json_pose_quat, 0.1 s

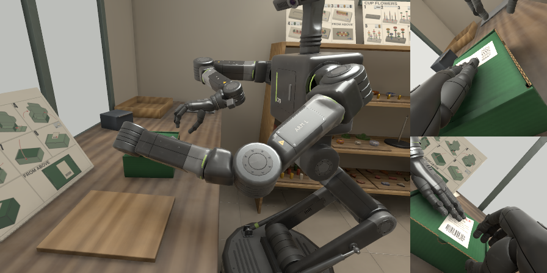R 444 -41 899, 45 -2 -89, 89 -3 45, 36, tips 15 22 124, 21 72 125, 4 73 125, -12 73 121, -28 75 109. L 569 73 809, 2 -33 -95, -4 94 -33, 29, tips 55 -104 74, 26 -142 99, 4 -153 102, -18 -144 98, -40 -123 85. Base. Camera 454 761 1167, -10 -93 -35, -99 10 4
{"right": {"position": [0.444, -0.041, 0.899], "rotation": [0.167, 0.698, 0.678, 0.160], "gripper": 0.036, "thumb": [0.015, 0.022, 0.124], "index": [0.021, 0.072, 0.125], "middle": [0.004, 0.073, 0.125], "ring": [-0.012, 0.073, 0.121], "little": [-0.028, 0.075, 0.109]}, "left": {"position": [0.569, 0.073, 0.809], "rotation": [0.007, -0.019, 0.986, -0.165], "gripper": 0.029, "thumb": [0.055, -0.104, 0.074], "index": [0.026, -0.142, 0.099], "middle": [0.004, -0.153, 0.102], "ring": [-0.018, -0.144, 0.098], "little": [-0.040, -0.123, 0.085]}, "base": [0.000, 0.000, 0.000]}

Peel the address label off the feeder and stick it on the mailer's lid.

{"right": {"position": [0.448, -0.099, 0.909], "rotation": [0.124, 0.681, 0.710, 0.126], "gripper": 0.044, "thumb": [0.015, 0.017, 0.124], "index": [0.021, 0.077, 0.125], "middle": [0.004, 0.078, 0.125], "ring": [-0.012, 0.078, 0.121], "little": [-0.028, 0.080, 0.109]}, "left": {"position": [0.568, 0.076, 0.796], "rotation": [0.000, -0.023, 0.990, -0.136], "gripper": 0.014, "thumb": [0.055, -0.104, 0.075], "index": [0.027, -0.140, 0.100], "middle": [0.002, -0.139, 0.114], "ring": [-0.015, -0.138, 0.104], "little": [-0.040, -0.123, 0.086]}}
